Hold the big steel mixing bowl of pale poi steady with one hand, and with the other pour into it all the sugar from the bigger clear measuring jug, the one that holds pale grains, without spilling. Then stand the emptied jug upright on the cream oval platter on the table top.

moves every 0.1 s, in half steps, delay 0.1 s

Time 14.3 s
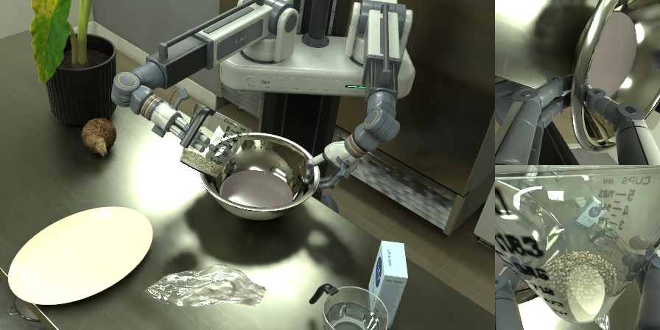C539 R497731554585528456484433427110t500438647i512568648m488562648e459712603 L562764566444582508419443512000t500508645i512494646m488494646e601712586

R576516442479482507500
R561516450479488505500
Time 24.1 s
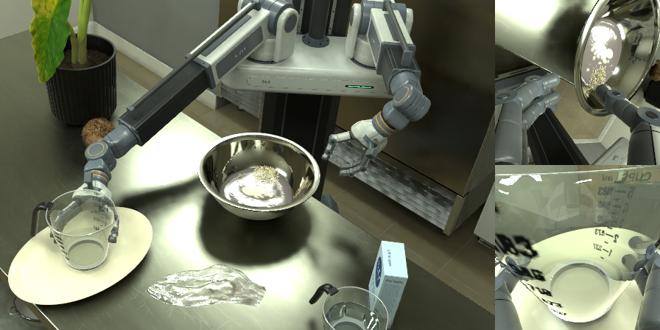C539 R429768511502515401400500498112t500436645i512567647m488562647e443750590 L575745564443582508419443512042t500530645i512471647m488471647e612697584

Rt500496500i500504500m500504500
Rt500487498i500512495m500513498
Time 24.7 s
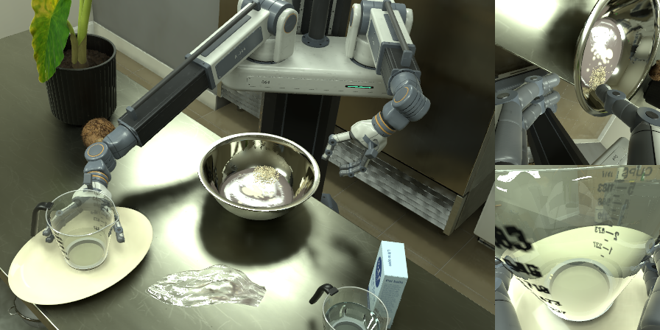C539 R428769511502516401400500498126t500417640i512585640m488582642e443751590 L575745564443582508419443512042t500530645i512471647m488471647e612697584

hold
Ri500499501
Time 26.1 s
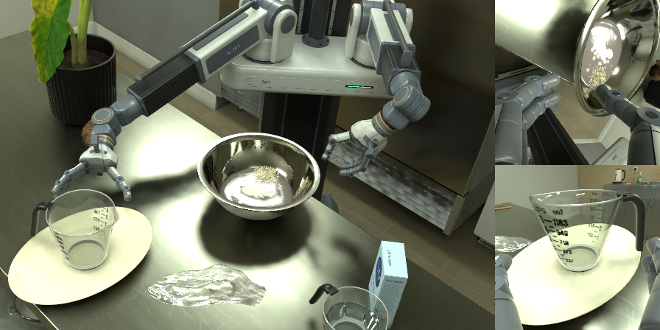C539 R428759539502516401400500498126t500415639i512584641m488584641e445742613 L575745564443582508419443512042t500530645i512471647m488471647e612697584

R500484516
R501492506
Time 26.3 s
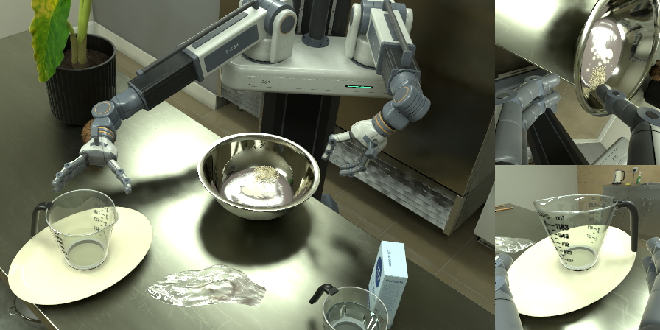C539 R428757541502516401400500498126t500415639i512584641m488584641e445740617 L575745564443582508419443512042t500530645i512471647m488471647e612697584

hold
hold
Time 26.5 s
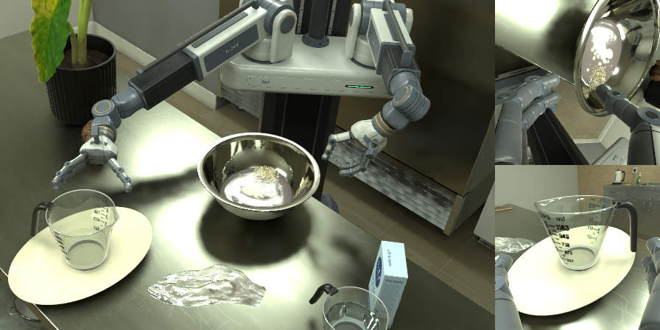C539 R428756541502516401400500498126t500415639i512584641m488584641e445739617 L575745564443582508419443512042t500530645i512471647m488471647e612697584

hold
hold
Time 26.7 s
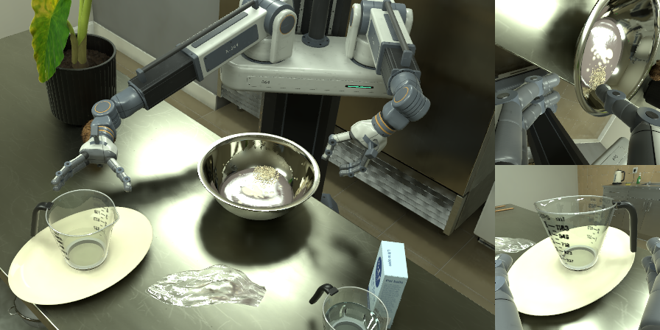C539 R428756541502516401400500498126t500415639i512584641m488584641e445739617 L575745564443582508419443512042t500530645i512471647m488471647e612697584

hold
hold
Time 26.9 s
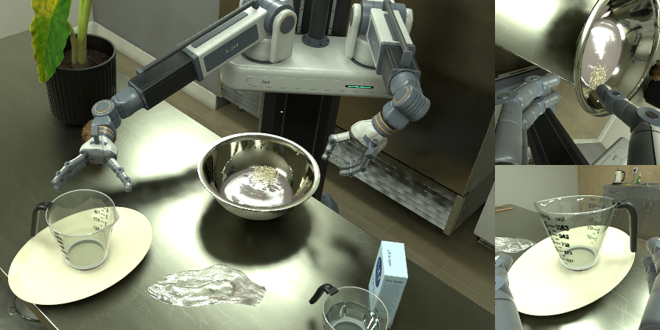C539 R428756541502516401400500498126t500415639i512584641m488584641e445739617 L575745564443582508419443512042t500530645i512471647m488471647e612697584

hold
hold
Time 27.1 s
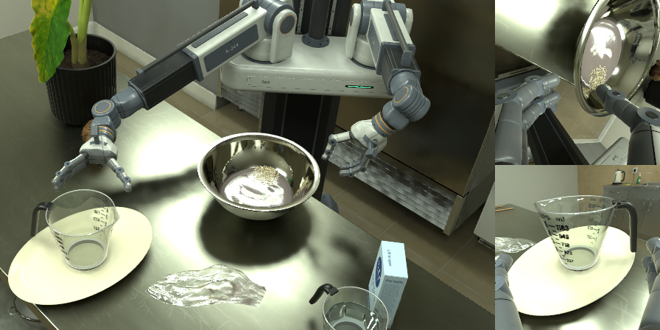C539 R428756541502516401400500498126t500415639i512584641m488584641e445739617 L575745564443582508419443512042t500530645i512471647m488471647e612697584

hold
hold
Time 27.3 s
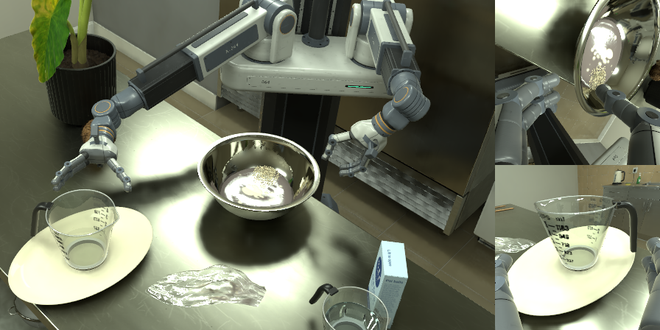C539 R428756541502516401400500498126t500415639i512584641m488584641e445739617 L575745564443582508419443512042t500530645i512471647m488471647e612697584

hold
hold
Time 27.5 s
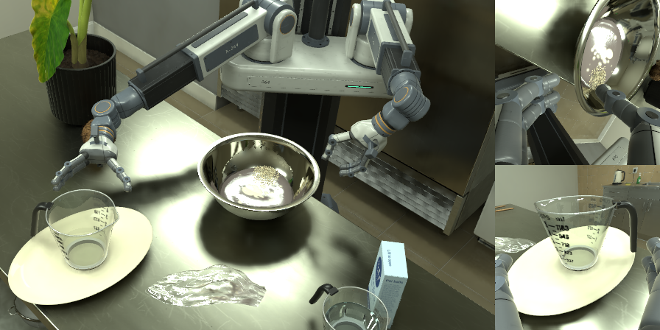C539 R428756541502516401400500498126t500415639i512584641m488584641e445739617 L575745564443582508419443512042t500530645i512471647m488471647e612697584

hold
hold
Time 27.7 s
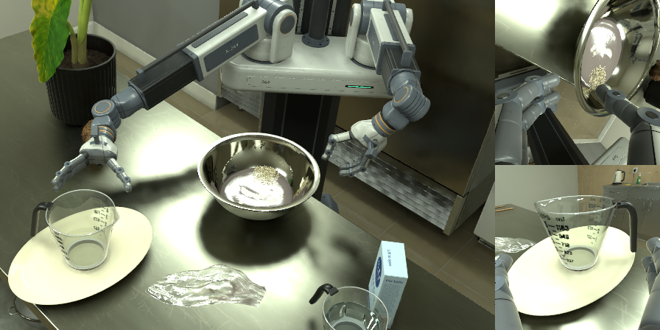C539 R428756541502516401400500498126t500415639i512584641m488584641e445739617 L575745564443582508419443512042t500530645i512471647m488471647e612697584

hold
hold
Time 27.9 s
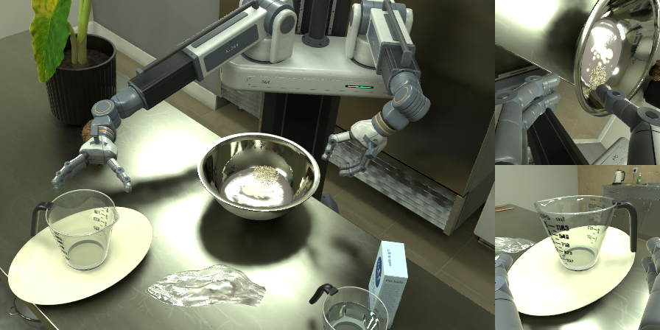C539 R428756541502516401400500498126t500415639i512584641m488584641e445739617 L575745564443582508419443512042t500530645i512471647m488471647e612697584

hold
hold
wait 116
done
